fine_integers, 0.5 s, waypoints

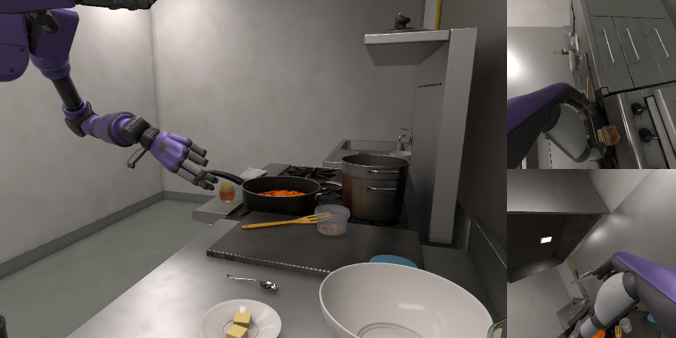R 682 -42 1520, -20 96 -21, 87 27 42, 168, tips 26 -19 216, 37 182 218, 7 183 219, -22 184 213, -49 181 180. L 577 557 1019, 60 57 -56, -69 72 0, 84, tips 26 -27 218, 41 -137 219, 11 -137 220, -17 -71 115, -38 -69 104. Camera 1209 -589 1348, -35 91 -22, 94 35 -1
68222,-4200,152000,-8833,-17668,-12591,16800,2619,-1851,21619,3686,18234,21832,695,18310,21929,-2192,18379,21282,-4910,18072,18004,57726,55744,101926,-8254,20388,4347,8393,2642,-2678,21800,4143,-13691,21943,1065,-13692,21970,-1748,-7052,11537,-3771,-6864,10409

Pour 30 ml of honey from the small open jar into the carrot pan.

68233,-4189,152003,-8842,-17676,-12600,16800,2613,-1849,21619,3689,18233,21832,691,18310,21930,-2195,18379,21282,-4912,18070,18005,59743,57756,99800,-8261,20388,4361,8371,2648,-2679,21805,4140,-13648,21996,1063,-13709,21975,-1757,-7049,11613,-3728,-6866,10411
